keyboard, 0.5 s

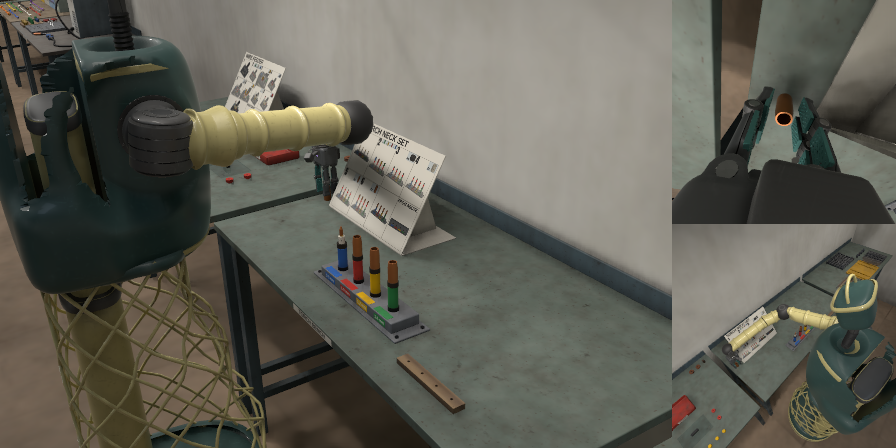R -79 913 2217, 0 100 -1, 50 0 -87, 36. Base. Camera 957, -2 43 90, 100 5 0

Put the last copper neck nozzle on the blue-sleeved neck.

> d1 f1 s1 x24
